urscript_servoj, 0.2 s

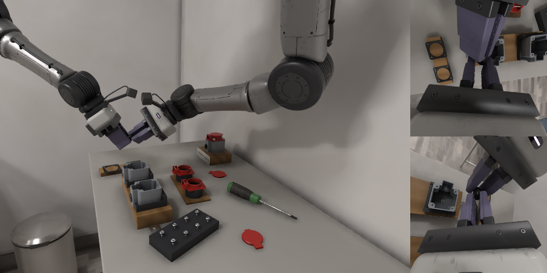R joints 21 12 -75 83 78 -52 -126, 236 128 149, -41 71 -58, 34 70 62, 9. L joints 23 53 -99 116 -10 -34 46, 211 154 138, 29 -50 -82, -87 -50 0, 16. Torso joints 629. Base. Camera -353 -271 372, 91 30 -30, 33 -94 4
servoj([0.3665, 0.2082, -1.3048, 1.4527, 1.3588, -0.9054, -2.1933]) # right
rq_move(230) # right
servoj([0.4060, 0.9235, -1.7195, 2.0267, -0.1665, -0.5881, 0.8023]) # left
rq_move(213) # left
set_torso([0.629])
set_base([0.000, 0.000, 0.0000])

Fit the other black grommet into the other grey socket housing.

servoj([0.3672, 0.2090, -1.3047, 1.4561, 1.3578, -0.9062, -2.1907]) # right
rq_move(173) # right
servoj([0.4104, 0.9234, -1.7236, 2.0259, -0.1598, -0.5836, 0.7983]) # left
rq_move(223) # left
set_base([0.000, 0.000, 0.0001])
